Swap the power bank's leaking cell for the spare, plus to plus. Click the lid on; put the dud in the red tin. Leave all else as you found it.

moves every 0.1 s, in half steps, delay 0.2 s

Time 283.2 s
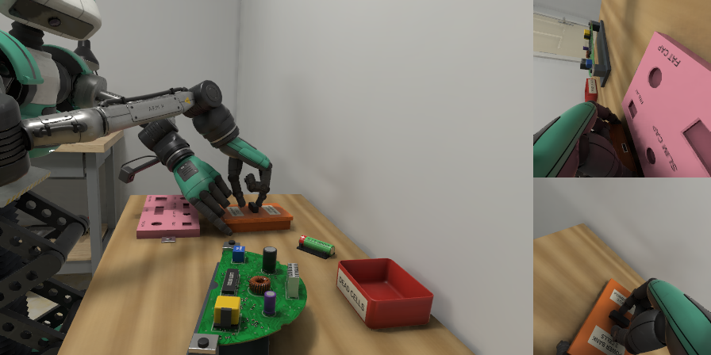C513 R495553428500600500595500533006t516536624i515572626m506543574r490540566l478539560e419517353 L481564423557580520466501594058t514505625i514407626m506457569r490459561l478460556e424521517

Rt500504500 L501504504499500509500t501482503i502519501m500500499
Rt500504500 L501506502504500492500
Rt500501499i500494499 L498508501509500482500t501480502i502521500m500499499r500499499l500500499
Rt501507497i502487497m500500498r500500498l501500498 L496508501510500475500t501479503i502522500
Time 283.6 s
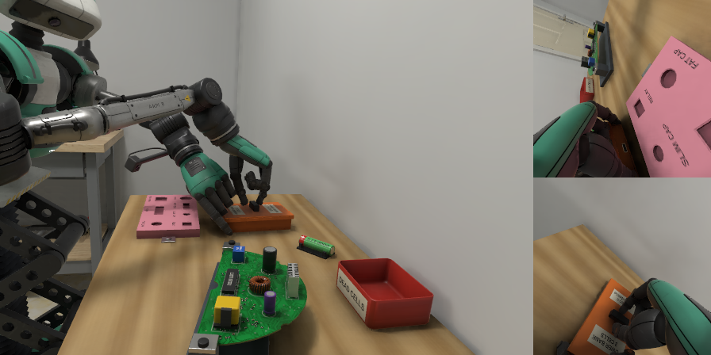C513 R495552428500600500595500533002t515541624i515572626m506543574r490540566l478540560e419517353 L481564423549586517466501594057t514504625i514407626m506457568r490459561l479460555e424521518

Rt502514494i503480495m500500497r500500497 L496508501510500475500t501477503i502523500m500500499
Rt502517492i503477493m500500497l501500497 L498508501507500483500t502476502i503525499m500500499r500500499
Rt501511495i502480494m500500497r500500497 L501506502t502474502i503526499l500500499
Rt501508496i502484495m500500497r500500497l500500498 Lt502473502i503527499m500500499r500500499
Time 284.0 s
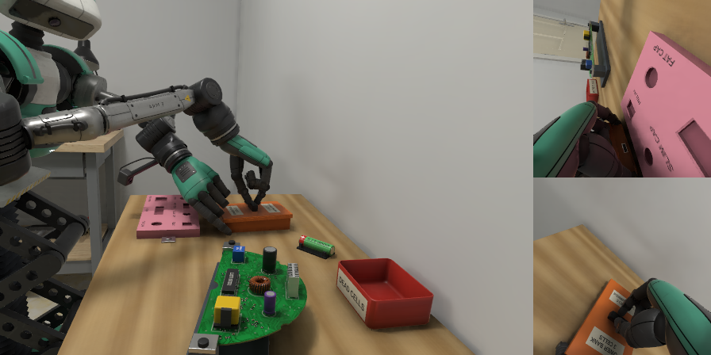C513 R495552428500600500595500532000t516550621i516566625m506543571r490540564l479540558e419517353 L481564423562575522466501594057t514504625i514408626m506456567r490458560l478460554e424522518

Rt501504498i502490497m500500497r500500497l500500498 Lt502471502m500500499
Rt500502499i502491497m500500497r500500497l500500498 Lt502469501i503529498r500499499
Rt500503499i502490497m500501498r499501498l500501498 Lt502468501i503530498m500500499l501499499
Rt500504498i501489496m500501498 Lt502467501i503532497
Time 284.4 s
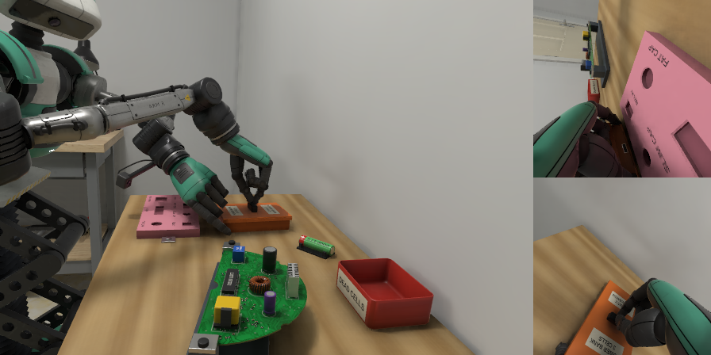C513 R495552428500600500595500533000t517552620i516563624m507543568r491540560l479540555e419517353 L481564423563574522466501594057t514504625i514409626m506456566r490458559l478460553e424522517

Rt500506497i501488496r500501499l500501499 Lt502465501i503533497r500500499
Ri502487496r500501499l500501499
Rt501507497i503486495m500500499r500501499l500501499 Lt503463500i503535496m500499499
Rt500499501i501494499m500500497r500501497l500501498 Lt503462500i503536496r499500499l500500499
Rt499491503i499502500 Lt503460500i504537495m500500499
Rt499491503i499502501m500501500r500501500l501500500 Lt503459500i504539495m500500499r500499499
Rt500497501i501497499m500500503r500500503l501499502
